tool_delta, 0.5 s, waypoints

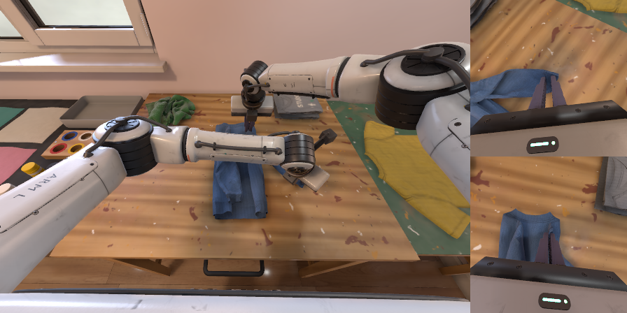R 53 447 514, 0 94 34, 100 0 -1, 4. L 215 466 296, 38 86 33, 66 0 -75, 14. Base. Camera 1305, 0 77 64, 100 0 0

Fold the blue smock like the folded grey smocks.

R500499501500500500497 L498495503500500500493 B500500500
